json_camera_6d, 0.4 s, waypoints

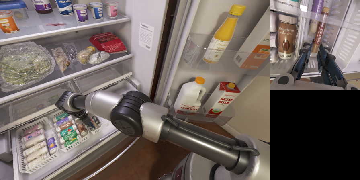R -242 199 723, 16 58 80, 79 -57 25, 23. Camera 706, 4 -70 -71
{"arm": {"position": [-0.242, 0.199, 0.723], "rotation": [-0.597, -0.588, 0.545, 0.785, -0.568, 0.247], "gripper": 0.023}}

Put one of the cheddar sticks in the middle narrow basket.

{"arm": {"position": [-0.242, 0.199, 0.723], "rotation": [-0.597, -0.588, 0.545, 0.785, -0.567, 0.248], "gripper": 0.013}}
